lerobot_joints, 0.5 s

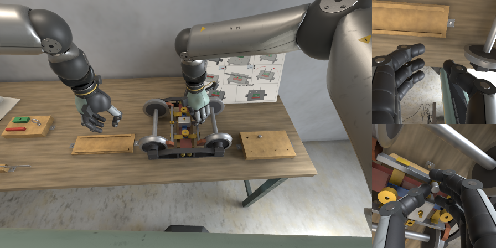R joints 104 2 -121 77 -69 23 -55, 554 -30 122, -8 -8 -99, -78 -62 11, 10, tips 0 -13 145, 23 3 145, 0 15 147, -23 6 146. L joints 125 48 -130 118 -68 14 -112, 469 272 194, -1 -1 -100, 5 -100 1, 27, tips 0 23 145, 23 -22 147, 0 -22 146, -23 -21 146. Torso joints 805. Base. Head 1 54. Camera 129 3 672, 58 1 -81, 2 -100 0
{"right_j1.pos": 104.0, "right_j2.pos": 2.2, "right_j3.pos": -121.3, "right_j4.pos": 77.2, "right_j5.pos": -68.6, "right_j6.pos": 23.0, "right_j7.pos": -54.7, "right_grip.pos": 8, "right_thumb_x.pos": 0.0, "right_thumb_y.pos": -13.1, "right_thumb_z.pos": 144.9, "right_index_x.pos": 23.0, "right_index_y.pos": 2.6, "right_index_z.pos": 145.4, "right_middle_x.pos": 0.0, "right_middle_y.pos": 14.8, "right_middle_z.pos": 147.4, "right_ring_x.pos": -23.0, "right_ring_y.pos": 6.1, "right_ring_z.pos": 145.6, "left_j1.pos": 124.8, "left_j2.pos": 47.8, "left_j3.pos": -129.9, "left_j4.pos": 118.2, "left_j5.pos": -68.1, "left_j6.pos": 14.3, "left_j7.pos": -111.9, "left_grip.pos": 21, "left_thumb_x.pos": 0.0, "left_thumb_y.pos": 22.7, "left_thumb_z.pos": 144.6, "left_index_x.pos": 23.0, "left_index_y.pos": -21.5, "left_index_z.pos": 146.7, "left_middle_x.pos": 0.0, "left_middle_y.pos": -21.8, "left_middle_z.pos": 146.2, "left_ring_x.pos": -23.0, "left_ring_y.pos": -21.2, "left_ring_z.pos": 146.2, "t1.pos": 805.4, "forward.pos": 0.0, "left.pos": 0.0, "turn_left.pos": 0.0, "pan.pos": 1.2, "tilt.pos": 54.1}

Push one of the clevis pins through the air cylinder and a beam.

{"right_j1.pos": 103.9, "right_j2.pos": 2.2, "right_j3.pos": -121.3, "right_j4.pos": 77.3, "right_j5.pos": -68.6, "right_j6.pos": 23.0, "right_j7.pos": -54.7, "right_grip.pos": 20, "right_thumb_x.pos": 0.0, "right_thumb_y.pos": -21.1, "right_thumb_z.pos": 144.9, "right_index_x.pos": 23.0, "right_index_y.pos": 17.7, "right_index_z.pos": 146.4, "right_middle_x.pos": 0.0, "right_middle_y.pos": 21.3, "right_middle_z.pos": 146.5, "right_ring_x.pos": -23.0, "right_ring_y.pos": 18.1, "right_ring_z.pos": 146.5, "left_j1.pos": 124.8, "left_j2.pos": 47.8, "left_j3.pos": -129.9, "left_j4.pos": 118.2, "left_j5.pos": -68.1, "left_j6.pos": 14.3, "left_j7.pos": -111.9, "left_grip.pos": 22, "left_thumb_x.pos": 0.0, "left_thumb_y.pos": 22.8, "left_thumb_z.pos": 145.0, "left_index_x.pos": 23.0, "left_index_y.pos": -21.4, "left_index_z.pos": 146.8, "left_middle_x.pos": 0.0, "left_middle_y.pos": -21.8, "left_middle_z.pos": 146.5, "left_ring_x.pos": -23.0, "left_ring_y.pos": -21.3, "left_ring_z.pos": 146.1, "t1.pos": 805.3, "forward.pos": 0.1, "left.pos": 0.0, "turn_left.pos": 0.0, "pan.pos": 1.3, "tilt.pos": 54.0}
